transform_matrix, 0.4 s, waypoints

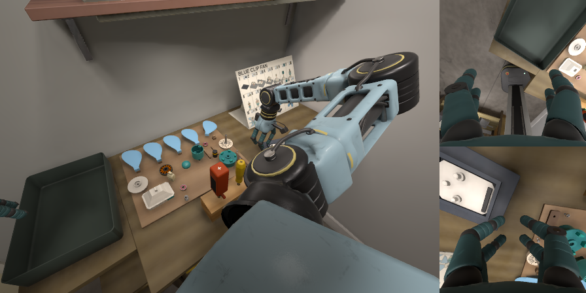R 184 -640 884, -1 0 -100, 34 94 -1, 23, tips 18 -20 131, 19 19 131, -19 19 131, -19 -19 131. L 510 47 1081, 0 0 -100, 0 -100 0, 112, tips 19 66 131, 19 -66 131, -19 -66 131, -19 66 131. Base. Head -62 45. Camera 91 -74 1400, 33 -62 -71, -88 -47 0
right matrix: -0.940 0.342 -0.009 0.184 0.342 0.940 -0.003 -0.640 0.008 -0.006 -1.000 0.884; gripper: 0.023; thumb: 0.018 -0.020 0.131; index: 0.019 0.019 0.131; middle: -0.019 0.019 0.131; ring: -0.019 -0.019 0.131
left matrix: 1.000 0.000 -0.002 0.510 0.000 -1.000 0.002 0.047 -0.002 -0.002 -1.000 1.081; gripper: 0.112; thumb: 0.019 0.066 0.131; index: 0.019 -0.066 0.131; middle: -0.019 -0.066 0.131; ring: -0.019 0.066 0.131
base: 0.000 0.000 0.000
head: -1.081 0.784

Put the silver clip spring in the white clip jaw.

right matrix: -0.988 -0.153 0.000 0.270 -0.153 0.988 -0.002 -0.544 0.000 -0.002 -1.000 0.887; index: 0.019 0.020 0.131; middle: -0.019 0.020 0.131; ring: -0.019 -0.020 0.131
left matrix: 1.000 0.000 -0.001 0.510 0.000 -1.000 0.002 0.047 -0.001 -0.002 -1.000 1.081
